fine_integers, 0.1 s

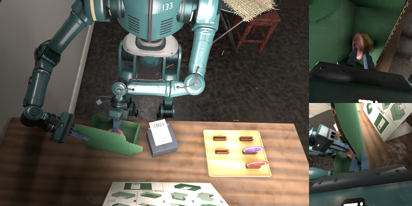R 520 -226 147, 8 81 -59, 99 -10 -1, 7. L 447 -125 65, 54 -9 -84, -82 14 -55, 20. Base. Camera 814 25 939, -51 2 -86, -5 100 5
52033,-22603,14659,-17540,-15706,-8854,675,44722,-12506,6550,-17402,20599,-6131,1981,0,0,0

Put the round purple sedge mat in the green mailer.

52028,-22609,14681,-17532,-15701,-8861,0,44040,-12407,6044,-18278,21637,-4580,1981,0,-8,-1
